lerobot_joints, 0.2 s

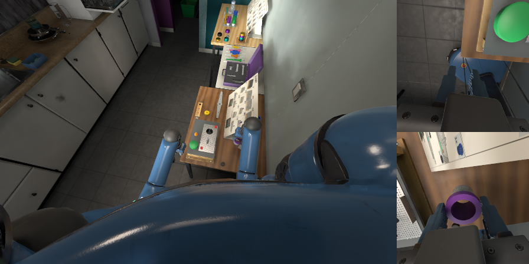R joints 23 -9 119 1 -102 4, 375 -337 149, 12 -4 -99, -45 -89 -2, 56. L joints -30 0 106 0 -106 0, 384 41 127, 0 0 -100, -50 -86 0, 24. Torso joints 799. Base. Camera 92 -14 905, 45 -10 -88, -22 -98 0
{"right_j1.pos": 22.9, "right_j2.pos": -9.0, "right_j3.pos": 118.6, "right_j4.pos": 0.8, "right_j5.pos": -102.5, "right_j6.pos": 4.2, "right_grip.pos": 60, "left_j1.pos": -30.0, "left_j2.pos": -0.4, "left_j3.pos": 106.2, "left_j4.pos": -0.1, "left_j5.pos": -105.7, "left_j6.pos": -0.3, "left_grip.pos": 26, "t1.pos": 798.5, "forward.pos": 0.0, "left.pos": 0.0, "turn_left.pos": 0.0}

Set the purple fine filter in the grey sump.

{"right_j1.pos": 16.8, "right_j2.pos": -6.0, "right_j3.pos": 118.0, "right_j4.pos": 0.4, "right_j5.pos": -106.4, "right_j6.pos": 10.8, "right_grip.pos": 49, "left_j1.pos": -29.9, "left_j2.pos": -0.4, "left_j3.pos": 106.2, "left_j4.pos": -0.1, "left_j5.pos": -105.7, "left_j6.pos": -0.4, "left_grip.pos": 26, "t1.pos": 798.6, "forward.pos": 0.0, "left.pos": 0.0, "turn_left.pos": 0.0}
